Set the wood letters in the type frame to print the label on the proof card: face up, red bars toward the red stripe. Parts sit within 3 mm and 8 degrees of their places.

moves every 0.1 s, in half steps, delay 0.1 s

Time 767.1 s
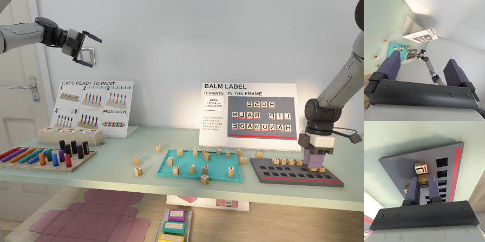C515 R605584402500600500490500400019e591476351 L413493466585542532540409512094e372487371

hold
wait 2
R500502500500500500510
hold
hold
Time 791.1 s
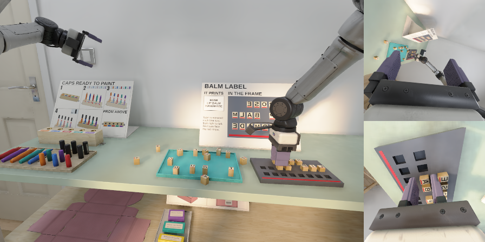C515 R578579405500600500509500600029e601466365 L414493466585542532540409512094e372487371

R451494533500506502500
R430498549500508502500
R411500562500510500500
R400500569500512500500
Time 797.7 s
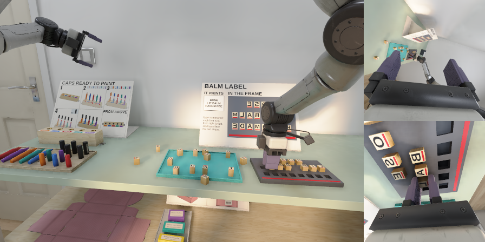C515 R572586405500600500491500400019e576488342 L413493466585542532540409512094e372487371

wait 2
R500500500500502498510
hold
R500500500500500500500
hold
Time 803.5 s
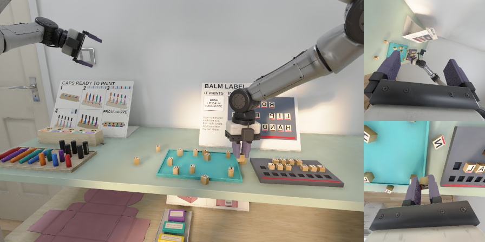C515 R549575404500600500595500530019e591478356 L413493466585542532540409512094e372487371

R549500506500400500500
R551502506500400500500
R551506506500402500500
R545512507500410500500
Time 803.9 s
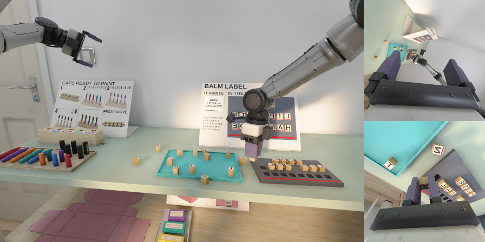C515 R559576405500600500552500585019e598471362 L413493466585542532540409512094e372487371

R539516507500422500500
R528516503500444500500
R517514502500464500500
R506508500500482500500
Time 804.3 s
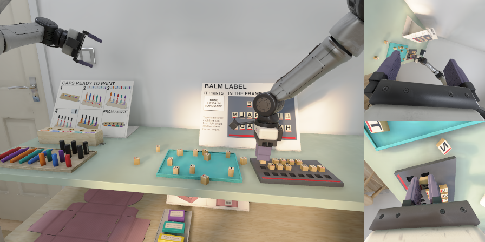C515 R565578406500600500514500599019e599469366 L413493466585542532540409512094e372487371

hold
hold
hold
R500510500e499504511
R500518500
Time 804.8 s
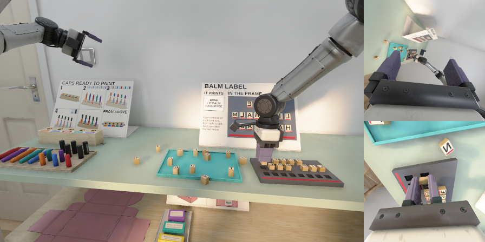C515 R566579406500600500509500600019e599469367 L413493466585542532540409512094e372487371

R500522502
R500522500
R500520498500500498500
R500516500
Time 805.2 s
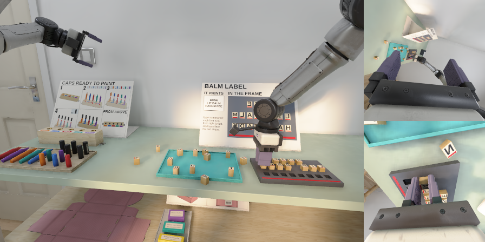C515 R566584406500600500509500600019e597472369 L413493466585542532540409512094e372487371

R500510500
hold
hold
R500500500500500500510
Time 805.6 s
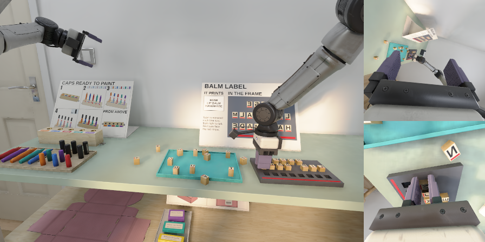C515 R566585406500600500509500600019e597473370 L413493466585542532540409512094e372487371

hold
hold
hold
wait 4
R500476500
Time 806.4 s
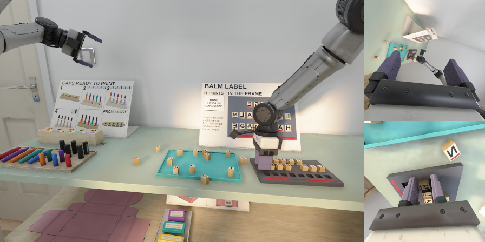C515 R566585406500600500509500600029e597473370 L413493466585542532540409512094e372487371

R500456500500502500497
R499462504500510500500
R491482513500520500500
R477496522500540502500
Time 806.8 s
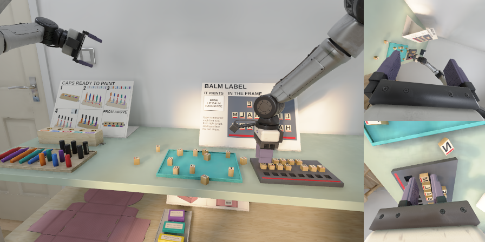C515 R566579406500600500514500599026e599469368 L413493466585542532540409512094e372487371

R471500532500560500500
R465500542500578500500
R460500547500586500500
R462506545500582500500
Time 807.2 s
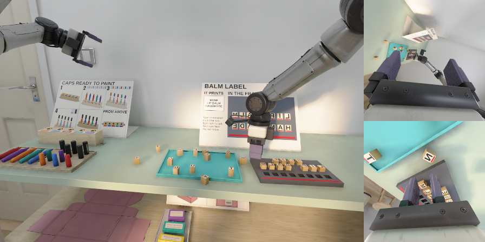C515 R559579414500600500557500582026e594476368 L413493466585542532540409512094e372487371

R468512537500572500500
R476512527500554500500
R486512516500534500500
hold
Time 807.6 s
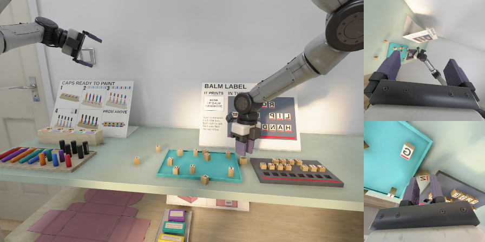C515 R553581421500600500588500548026e588482369 L413493466585542532540409512094e372487371

R499502502500504500500
hold
hold
R500518500
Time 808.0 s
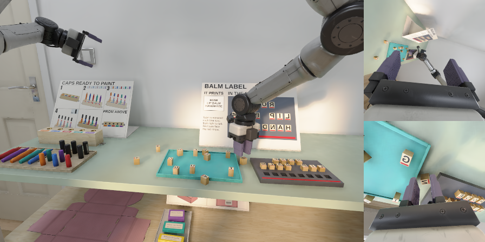C515 R553581421500600500589500545026e588483369 L413493466585542532540409512094e372487371

R502532501500498500483e487510514
R500530500e489510513
R500516502
R500508498
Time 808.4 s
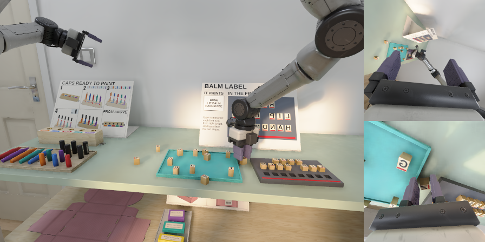C515 R553586422500600500589500546026e586485371 L413493466585542532540409512094e372487371

hold
hold
R500500500500500500491
R500500500500500500491
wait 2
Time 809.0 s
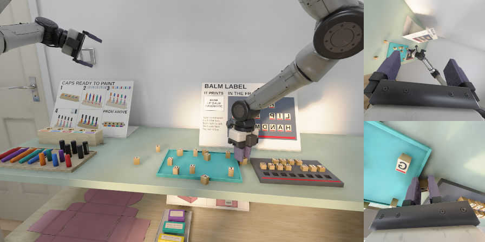C515 R553587422500600500589500546019e585485371 L413493466585542532540409512094e372487371

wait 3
R500478500
R502454500500502500500
R509446496500510500500
R518456489500522500500
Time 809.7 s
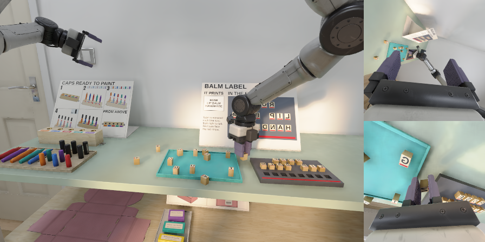C515 R554579421500600500590500543019e589481369 L413493466585542532540409512094e372487371

R531472478500544500500
R550484469500564500500
R564494461500582500500
R572498457500592500500
